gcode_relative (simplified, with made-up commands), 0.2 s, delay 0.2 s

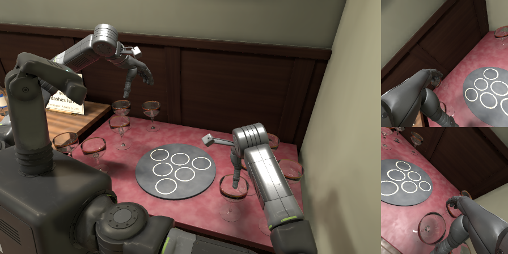R 448 -323 205, 0 0 -100, 94 35 0, 96, tips 15 -22 117, 21 114 119, 4 114 121, -13 115 117, -28 113 96. L 512 89 366, 0 0 -100, -100 2 0, 96, tips 15 23 118, 21 -114 120, 4 -115 121, -13 -116 117, -29 -114 95. Base. Camera -135 -477 742, 74 40 -54, 48 -88 1

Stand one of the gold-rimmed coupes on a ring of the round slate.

T1 G91 G1 X0.1 Y0.1 Z-6.5
T1 M100 (thumb) -0.1 -5.9 -4.4
T1 M100 (index) -0.1 1.5 -0.2
T2 G91 G1 X10.4 Y32.6 Z-33.3 A0.1 B0.1 C-0.9 S96.0
T2 M100 (thumb) -0.1 5.7 -3.8
T2 M100 (index) 0.0 2.0 1.3
T2 M100 (middle) 0.0 0.2 0.7
